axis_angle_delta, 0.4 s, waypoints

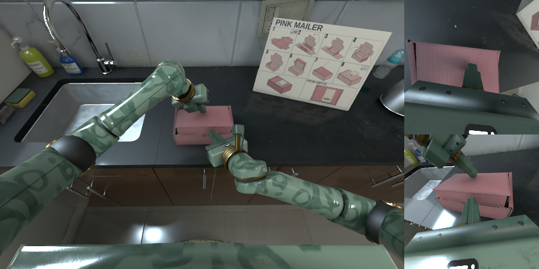R 452 -35 949, 84 38 -38, 41 -91 1, 0. L 560 -2 957, 29 -42 -86, -12 -91 40, 0. Base. Head 0 54. Camera 125 0 1405, 58 0 -81, 0 -100 0

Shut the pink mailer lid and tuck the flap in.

right position: 1.1 -7.8 3.4; rotation: 0.20 -0.06 0.98 0.5
left position: -0.4 0.0 -1.2; rotation: 0.54 -0.25 0.80 0.2; gripper: 0.4
base: 0.0 0.0 0.0
head: -0.1 0.0
